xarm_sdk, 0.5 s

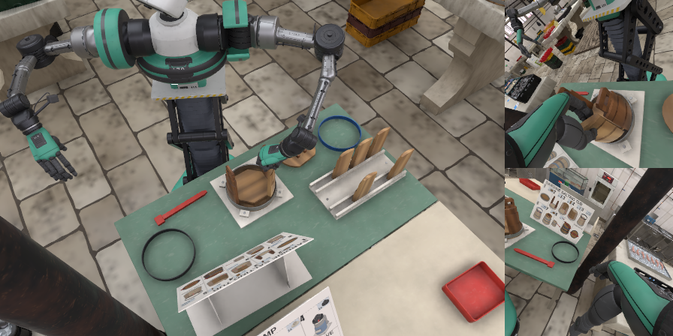R 371 -369 300, -7 15 -99, 91 42 0, 96, tips 15 -12 123, 21 106 124, 4 106 125, -13 107 122, -28 104 102. L 375 289 192, 3 2 -100, 27 96 2, 9, tips 15 -34 124, 23 -59 125, 6 -59 124, -10 -43 56, -22 -42 51. Base. Camera 1087 218 1287, -54 0 -84, 6 100 -3
right.set_servo_cartesian([371.4, -369.0, 299.7, 179.8, -9.7, 115.1])
right.set_gripper_position(850)
right.move_thumb(14.9, -12.1, 123.1)
right.move_index(21.1, 105.7, 124.2)
right.move_middle(4.0, 106.3, 125.3)
right.move_ring(-12.5, 106.7, 121.6)
right.move_little(-28.2, 104.4, 102.2)
left.set_servo_cartesian([375.1, 289.5, 192.0, 178.7, 1.3, 164.3])
left.set_gripper_position(81)
left.move_thumb(15.1, -34.4, 124.0)
left.move_index(23.4, -58.6, 125.4)
left.move_middle(5.7, -58.7, 124.1)
left.move_ring(-10.3, -43.2, 55.8)
left.move_little(-22.0, -41.7, 51.1)
base.move(0.0, 0.0, 0.0)

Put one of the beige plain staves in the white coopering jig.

right.set_servo_cartesian([371.2, -369.1, 299.7, 179.8, -9.7, 115.1])
right.move_thumb(14.9, -12.0, 123.1)
left.set_servo_cartesian([375.6, 288.4, 186.7, 178.3, -1.3, 163.7])
left.set_gripper_position(0)
left.move_thumb(16.2, -46.6, 120.0)
left.move_index(22.8, -51.8, 123.4)
left.move_middle(5.4, -52.9, 121.2)
left.move_ring(-10.6, -42.8, 55.4)
left.move_little(-21.5, -41.6, 51.0)
base.move(0.0, -0.1, 0.0)
